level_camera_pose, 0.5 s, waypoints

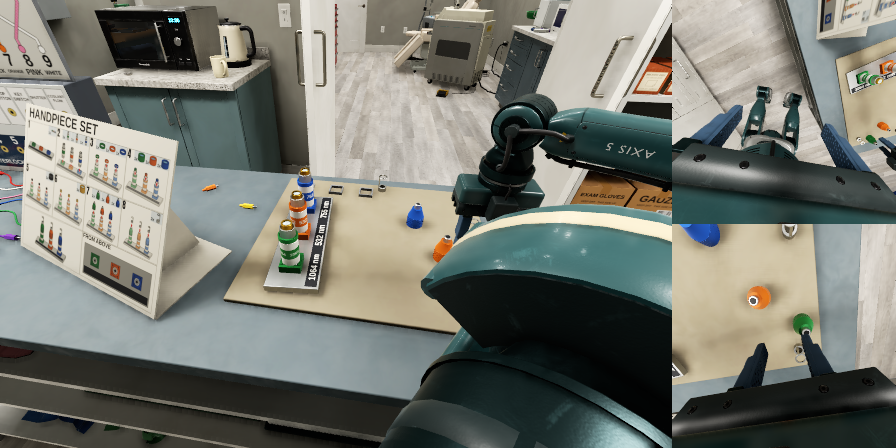R 237 350 391, -1 100 1, 99 1 -14, 48. L -241 55 129, 0 100 0, 68 0 73, 110. Base. Head -47 38. Camera 456, 0 62 79, 100 0 0
R559588348499600501599501486048 L440514282500600500568500573110 B500500500 E500500

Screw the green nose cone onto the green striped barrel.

R569590347500600501599500487048
